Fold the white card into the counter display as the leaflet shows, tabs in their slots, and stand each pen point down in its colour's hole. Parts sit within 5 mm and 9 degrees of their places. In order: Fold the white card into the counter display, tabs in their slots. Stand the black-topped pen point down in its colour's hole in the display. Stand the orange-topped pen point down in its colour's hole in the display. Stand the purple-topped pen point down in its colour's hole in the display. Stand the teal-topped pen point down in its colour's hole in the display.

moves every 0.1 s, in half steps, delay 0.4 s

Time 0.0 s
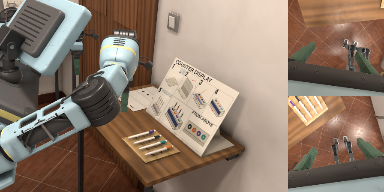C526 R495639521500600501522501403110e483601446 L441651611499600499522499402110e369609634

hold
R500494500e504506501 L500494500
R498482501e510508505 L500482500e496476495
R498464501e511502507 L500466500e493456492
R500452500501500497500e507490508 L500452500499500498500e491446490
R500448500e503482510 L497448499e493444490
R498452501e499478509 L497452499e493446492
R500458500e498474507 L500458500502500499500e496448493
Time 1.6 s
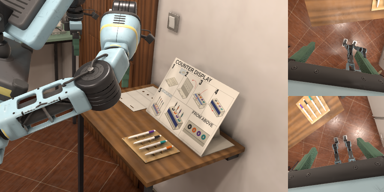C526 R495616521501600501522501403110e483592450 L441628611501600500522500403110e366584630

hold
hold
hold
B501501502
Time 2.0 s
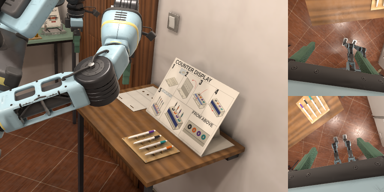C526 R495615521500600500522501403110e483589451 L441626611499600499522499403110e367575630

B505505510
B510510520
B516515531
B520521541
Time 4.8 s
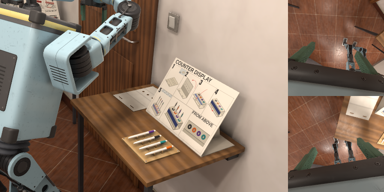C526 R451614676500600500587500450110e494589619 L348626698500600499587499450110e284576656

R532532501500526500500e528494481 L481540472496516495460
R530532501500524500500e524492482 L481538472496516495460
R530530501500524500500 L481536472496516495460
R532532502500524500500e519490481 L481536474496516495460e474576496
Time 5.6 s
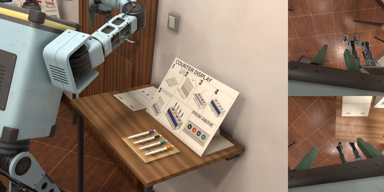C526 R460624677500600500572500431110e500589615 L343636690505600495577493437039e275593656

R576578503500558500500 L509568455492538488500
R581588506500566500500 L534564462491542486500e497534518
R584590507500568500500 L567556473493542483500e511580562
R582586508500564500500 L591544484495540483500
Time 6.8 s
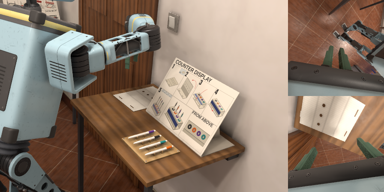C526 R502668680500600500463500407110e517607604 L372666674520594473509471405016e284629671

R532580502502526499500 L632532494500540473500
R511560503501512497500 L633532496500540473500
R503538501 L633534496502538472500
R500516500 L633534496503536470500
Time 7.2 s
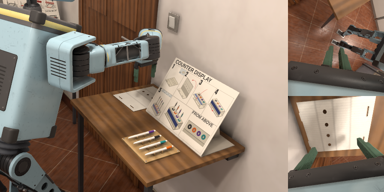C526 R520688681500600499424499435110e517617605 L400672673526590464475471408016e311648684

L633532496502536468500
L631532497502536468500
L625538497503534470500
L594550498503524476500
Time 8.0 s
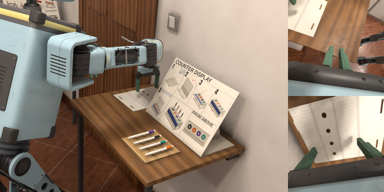C526 R523699681501600500419501442110e515625606 L457687670537577448422495438016e361661683

hold
L499502503
hold
R502502499
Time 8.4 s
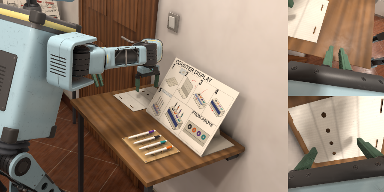C526 R523699681501600500419501442110e515625607 L462696670538575446419500442016e367664678

R506512498
R509524495501502502500
R512540492501504502500
R513550489
R498544488
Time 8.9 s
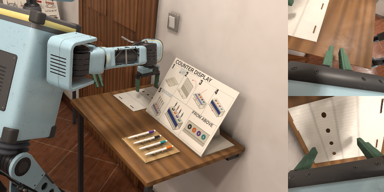C526 R523699681501600500419501442110e515625606 L462697671538575447419500441016e367664678

R479530486
R458514480
R439512471500500500500
R430512465
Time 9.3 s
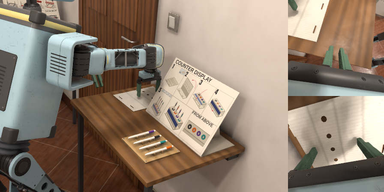C526 R525707679500600500418500443110e515630606 L462697671538575447419500441016e367664678

R428514464
R429512466
R430510465
R445498471
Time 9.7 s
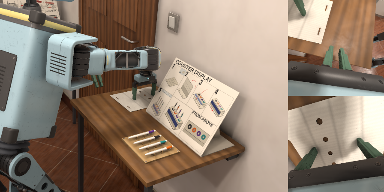C526 R520710676500600501418501443109e518629602 L462697671538575447419500441016e367664678

R461484483
R485466513499500503500
R506456540497500505500
R517458562495500506500
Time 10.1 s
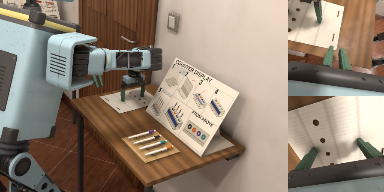C526 R503710669500600501418500443109e521627599 L462697671538575447419500441016e367664678

R522462569495500506500
R515472556497500505500
R509482537499500503500
R506492519
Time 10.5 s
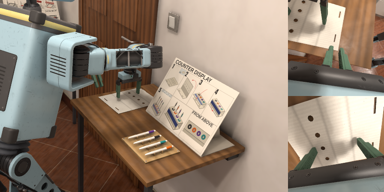C526 R499704671499600500418499443110e520625600 L462697671538575447419500441016e367664678

hold
hold
hold
hold
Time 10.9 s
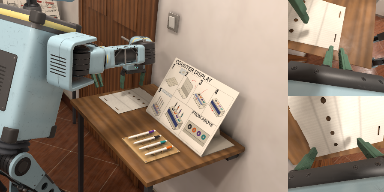C526 R503697683495600497418494443110e513624609 L462697671538575447419500441016e367664678

hold
R502500499
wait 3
R506506505 L508506500
R512514511 L519514500
R519524521 L536524501
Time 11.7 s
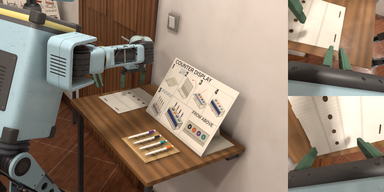C526 R503697683495600498418495443110e512624610 L462697671538575447419500441016e367664678

R527532527500498500500 L547532504
R527536527 L541538504499502498500
R524536524500498500500 L530536503
R512532513 L515534502
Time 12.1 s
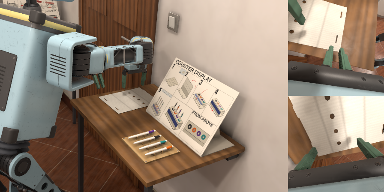C526 R505698684495600497418495443110e511625611 L464699671539575447419500441016e369664678

R504528505 L504532501
R501520502 L500526500
R501514502 L500530500
R503510501
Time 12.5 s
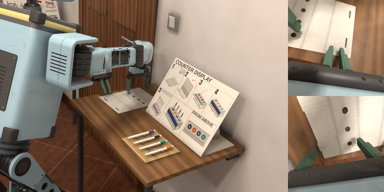C526 R511706690495600497419494442110e502632618 L473707671539575446418500442016e379663674

hold
R503506501 L499530498
hold
hold
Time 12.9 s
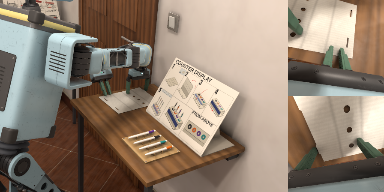C526 R510709690495600497419495442110e498634619 L473708672540574445418501442016e380663673

R497506499
R494504495
R491504492
R489504491
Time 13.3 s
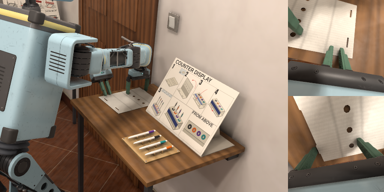C526 R510710690496600498419495442109e499634619 L473708672540574445418501442016e380663673

R491500492
R490496495
R489490497
R486484496
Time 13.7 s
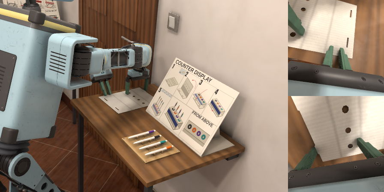C526 R510710690496600498419496442110e501634618 L473708671540573445418501443016e380663673

R484480495
R481476491
R473472487
R466470484 L500530500
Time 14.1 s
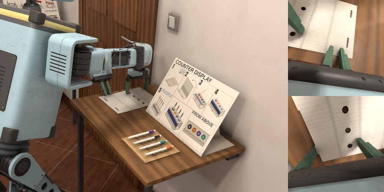C526 R510708689497600498418496443110e503633616 L473708671539573445418501443016e380663673

R460476479
R457482478
R457490478
R467492481
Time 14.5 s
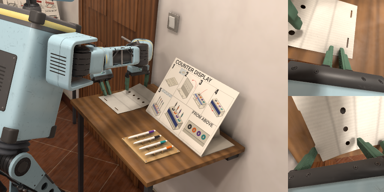C526 R509701688498600499418498443110e507629614 L473708671539573444418500443016e380663673

R476494484
R482498489
R505506503
R531510520499500503460
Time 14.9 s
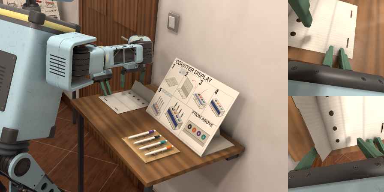C526 R502697684497600499418497443110e511625611 L473708671539573445418501443016e380663673

R560504530500500500460
R577494532503500497460
R584494528507500489460
R583502524512500484460
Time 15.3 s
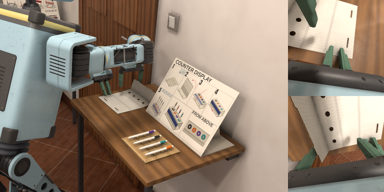C526 R501696684496600498419495442110e512624610 L473708671539573445418501443016e380663673

R575512518513500481460
R562520512513500481463
R544530507510500484500
R528538504507500489500
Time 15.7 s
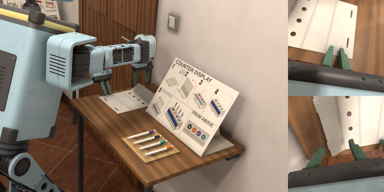C526 R517695689501600502418502442061e508626614 L473708671539573445418501443016e380663673

R513540500
R504536499
R498524501
hold
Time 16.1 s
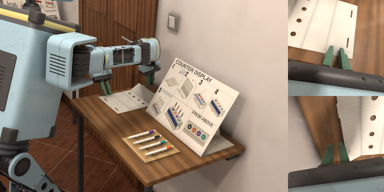C526 R528699691512599509419515443016e509627613 L473708671539574445418501443016e380663673

hold
hold
hold
hold
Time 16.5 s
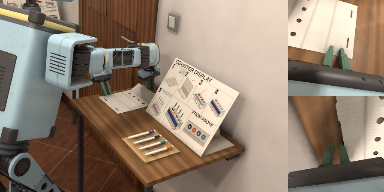C526 R529706691514598511420518443016e508631612 L473708671539573445418501443016e380663673

R505506503
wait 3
R506512498500502500500
R506516494
R499504490495502506500
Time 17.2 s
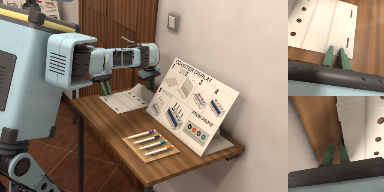C526 R529706691514598511420518443016e508631612 L473708671539573445418501443016e380663673

R489486491493502511500
R482478489492500513500
R477478486490500516500
R474474483490500514500
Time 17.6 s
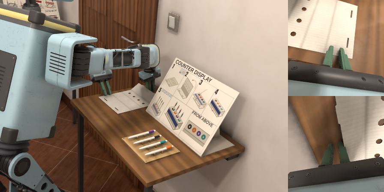C526 R529707690514598511419518444016e509631612 L473708671539573445418501443016e380663673

R472468484491500511500e514474491
R471462482494500508500e522466483
R469458480
R466454477
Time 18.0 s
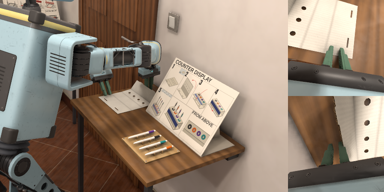C526 R526703687506600505418507444016e510629611 L473708671539573445418501443016e380663673

R463454476500500500504
R463452476
R461454477499500503514
R459460475
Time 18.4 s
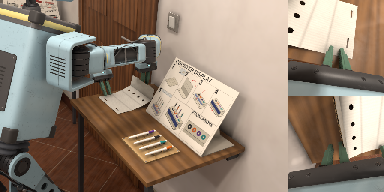C526 R520694683500600501417501444016e515623608 L473708671539573445418501443016e380663673

R456466472499500503518
R456468472
R453474471499500503524
R452484469
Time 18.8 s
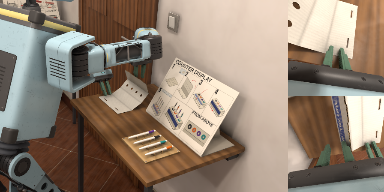C526 R512683678501600502417502444031e520615601 L473708671539573445418501443016e380663673

R451492469499500503526
R453500471
R459506475497500505522
R468514479495502510500
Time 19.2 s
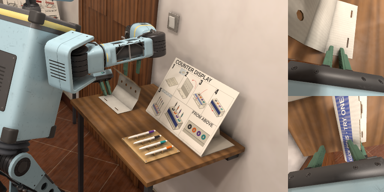C526 R500675670500600501418501443068e523611597 L473708671539573445418501443016e380663673

R474522483492502513509
R479530488498500520500
R482540491505502528500
R484548488510504531500e522536462
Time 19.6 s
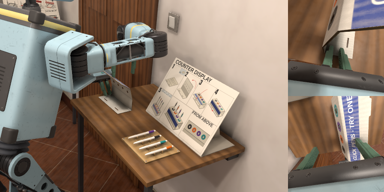C526 R490675663498600500418498443104e524610595 L473708671539573445418501443016e380663673

R481554487513504527500
R484558488513506527500
R491560492511506528500
R500556500511506528500
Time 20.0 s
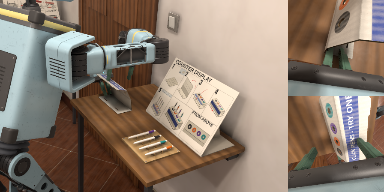C526 R486680660484599499418487444110e526615592 L473708671540573445418501443016e380663672

R508548504511508528497 L498530501503498503500
R510538505515510522500
R511530507519510519487
R513524508521508512500
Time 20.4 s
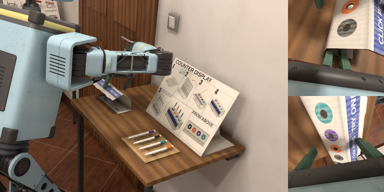C526 R481692657461592510421472446110e530624583 L473708671540574445418501443016e380663673

R516520510519506507472
R516516510513504502500
R513512508
hold
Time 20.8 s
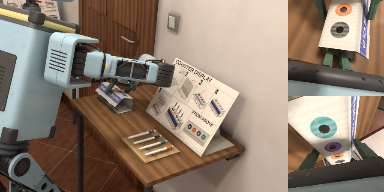C526 R482699658447581523423464448095e531633575 L473708671540574445418501442016e380663673

R505506503499500498500
R505504503
hold
hold
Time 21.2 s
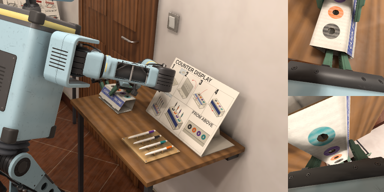C526 R484701659446578530422467447069e532636571 L473708671540574445418501442016e380663673

R503504503503500495492
R503506501507500489495
R500506500512500484500
R497510497514500479500
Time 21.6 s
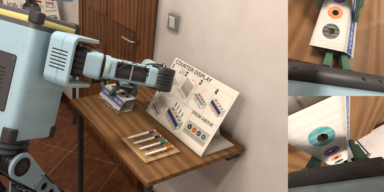C526 R484702659446579530422467447069e532636571 L473708671540573445418501442016e380663673

R494514495516500476500
R494518495514500477503
R497526497512500479500e500496500
R497528497511500482500e499500503
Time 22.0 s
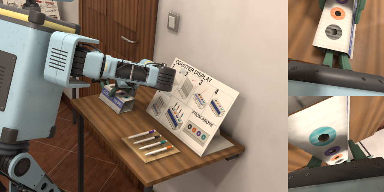C526 R484702659453581535420477445067e532635570 L473708671540573445418501442016e380663673

R497536499508500485500
R502540499505500488500
R507532502503502491500
R512522505501502491490
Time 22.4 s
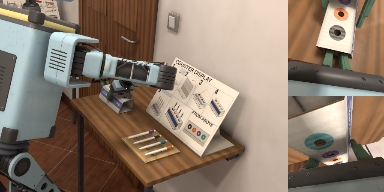C526 R483703658463583543418492444077e533633568 L473708671540574445418501442016e380663673

hold
R513518507
R510516505501500496490
R510514505501500496490
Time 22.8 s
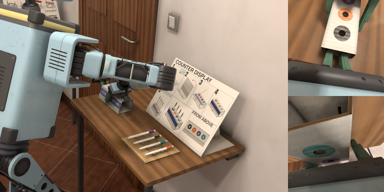C526 R481706657467582546418499443077e533634568 L473708671540574445418502442016e380663672

hold
R505516503503502495492
hold
R503514501502500499490
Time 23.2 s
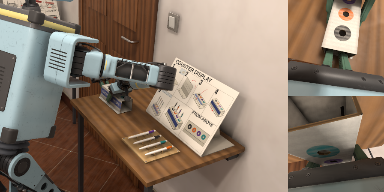C526 R482706658468583546417499444069e533634569 L473708671540574445418502442016e380663672

R503516501502500499490
R503518501
R503520501
R503520501500500500512
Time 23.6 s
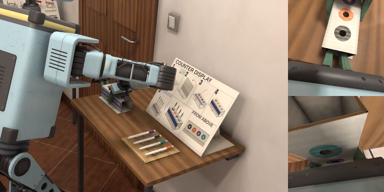C526 R483707658470583546417501444063e533634569 L473708671540574445418501442016e380663672

R503518501
R501512502502500499510
R501500502
R499490503
R499490503503500503500
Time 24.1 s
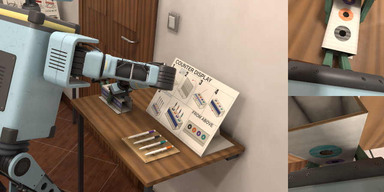C526 R483707658470584545417501444075e533634569 L473708671540574445418502442016e380663672

R501496502
hold
hold
R507486496500500500512 L498524501
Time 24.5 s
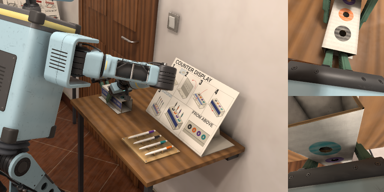C526 R483705658471584546417502444081e533634569 L473708671540573445418501442016e380663673

R514464485 L498514501
R522436470500496500500 L494496506
R525420452499490503500e516452436 L488474514
R527426425499476503500e512452417 L477448532
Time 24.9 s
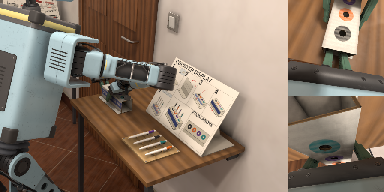C526 R483705658470583547417502444081e533634568 L473708671540574445418501442016e380663673

R527444399499460503500 L463436543500500500540
R527464385499446504500 L457432537500492500540e449482537
R526474381500440506460 L457426522497482499540
R530478375500436506460 L452416509497474497540
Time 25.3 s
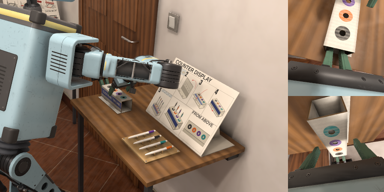C526 R488691650468583545420502440093e536627559 L472704674539575446419501442016e379663674

R538482373500434506460 L449404497497466497540
R553490374500432506460 L447398491497460497540
R569498380498428507471 L446396490494458495527
R587508389498428507500 L455414491494466495500
